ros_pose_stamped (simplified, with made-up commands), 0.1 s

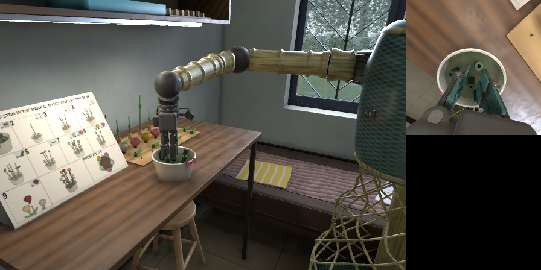R 840 -84 90, -1 -1 -100, -12 -99 1, 28. Camera 839 855 493, -11 -93 -34, -99 11 2
pose: {position: {x: 0.8396, y: -0.0844, z: 0.0901}, orientation: {x: 0.998, y: -0.060, z: -0.004, w: 0.005}}
gripper: {position: 0.0279}

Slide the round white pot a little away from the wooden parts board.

pose: {position: {x: 0.8398, y: -0.0847, z: 0.0898}, orientation: {x: 0.998, y: -0.060, z: -0.003, w: 0.005}}
gripper: {position: 0.0000}
